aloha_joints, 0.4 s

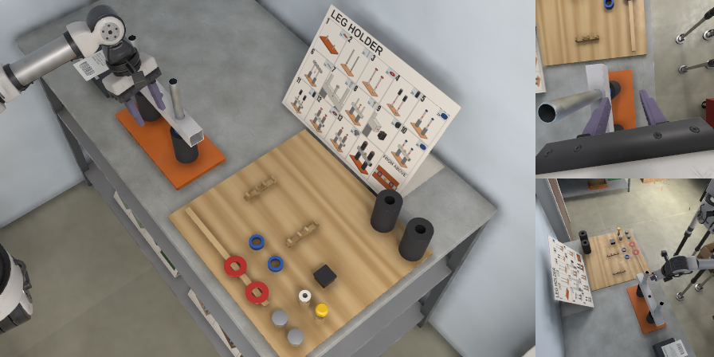R joints -79 95 78 90 68 94 72, 706 237 1007, 6 -31 -95, -100 -7 -4, 50. Torso joints 627. Camera 324 -583 2039, 37 41 -83, 74 -67 0
[-1.381, 1.653, 1.369, 1.573, 1.186, 1.642, 1.257, 0.45, 0.627]

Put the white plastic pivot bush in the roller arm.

[-1.457, 1.598, 1.342, 1.889, 1.130, 1.469, 0.945, 0.36, 0.626]
